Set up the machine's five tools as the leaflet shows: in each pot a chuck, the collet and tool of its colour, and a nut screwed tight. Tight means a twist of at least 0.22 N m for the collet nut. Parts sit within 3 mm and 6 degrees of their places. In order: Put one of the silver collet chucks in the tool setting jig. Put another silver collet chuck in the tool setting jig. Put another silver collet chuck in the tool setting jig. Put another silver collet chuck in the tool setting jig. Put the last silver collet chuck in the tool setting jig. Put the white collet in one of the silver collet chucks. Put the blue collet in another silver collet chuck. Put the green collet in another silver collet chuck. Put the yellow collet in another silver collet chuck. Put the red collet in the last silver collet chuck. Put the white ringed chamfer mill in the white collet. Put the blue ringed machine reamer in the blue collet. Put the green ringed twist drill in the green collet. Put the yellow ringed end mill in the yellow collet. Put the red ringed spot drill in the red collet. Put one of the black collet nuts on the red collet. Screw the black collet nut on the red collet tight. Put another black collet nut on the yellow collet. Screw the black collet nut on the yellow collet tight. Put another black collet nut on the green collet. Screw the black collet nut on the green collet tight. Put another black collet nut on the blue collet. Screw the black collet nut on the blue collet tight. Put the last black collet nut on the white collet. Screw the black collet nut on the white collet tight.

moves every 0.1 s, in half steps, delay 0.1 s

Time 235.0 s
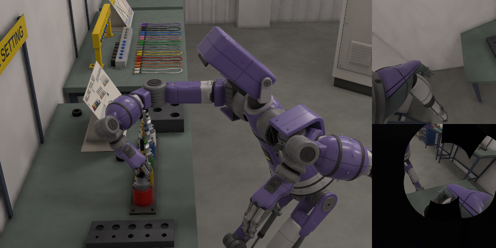C530 R458764623515592535564518425044t514518624i524576625m507578625r490541558e469713685 L554723507500600500582500557096t515512623i521394624m504394625r487393622e644698535

R492502505501600502500
R493502507500598500500e525492594
R494502509498600501500r500501499e530486590
R495502508501600502500e536486589
R497502509500600500500e536484579
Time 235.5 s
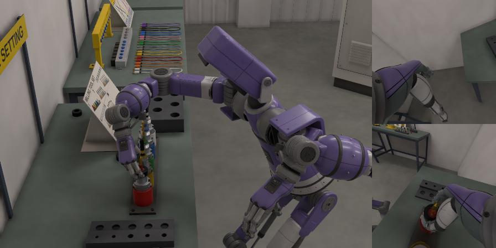C530 R458764623537593510480518404044t516517624i524576625m507577625r490543556e476711708 L554723507499600500582500557096t515512623i521394624m504394625r487393622e644698535

R498502508500596500500
R498502508501594502500
R501502509501592502500
R503502508500590500500
R502502506502594499500
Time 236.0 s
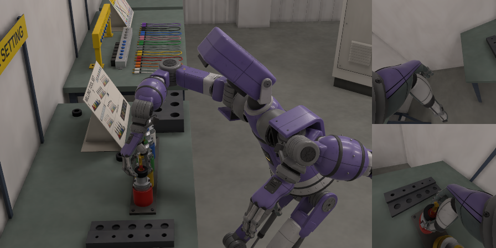C530 R458764624531593478413517453044t517517624i524576625m507577625r490543556e482709720 L554723507500600500582500557096t515512623i521394624m504394625r487393622e644699535

R503500505502590499500t500514497i499493499m499493498
R502500503500578500500t500504500i500498500m500498500e483492473
R499500503500550500500t500499500i500501500m500501500
R498500501500504500500i500502500m500502500
R497500499500460500500t501500500i500503500m500503500
